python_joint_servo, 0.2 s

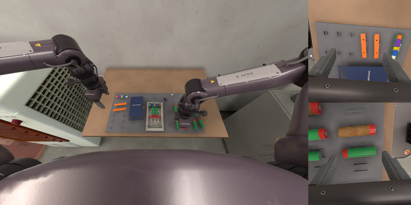R joints 103 38 -126 126 -61 -7 83, 342 -146 50, 0 0 -100, -100 1 0, 76. L joints 122 56 -128 115 -73 12 54, 433 269 158, 0 0 -100, 100 -2 0, 80. Torso joints 809. Base. Head 0 58. Camera 125 1 626, 53 0 -85, 0 -100 0
right.servo_j([1.794, 0.657, -2.197, 2.193, -1.068, -0.130, 1.454])
right.gripper.move(0.076)
left.servo_j([2.137, 0.973, -2.229, 2.008, -1.280, 0.205, 0.944])
left.gripper.move(0.080)
torso.move(0.809)
base.move(0.000, 0.000, 0.000)
head.move(-0.001, 1.012)

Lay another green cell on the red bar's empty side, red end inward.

right.servo_j([1.778, 0.650, -2.200, 2.181, -1.061, -0.140, 1.458])
left.servo_j([2.137, 0.972, -2.229, 2.007, -1.280, 0.206, 0.944])
